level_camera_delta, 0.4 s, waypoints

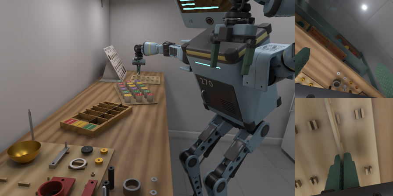R -60 361 1782, 0 100 -1, -100 0 5, 3. L 249 94 620, 0 100 0, 45 0 -89, 110. Base. Camera 421, 2 31 95, 100 -5 0

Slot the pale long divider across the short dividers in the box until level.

R487456435500504500497 L500500500 B500500500
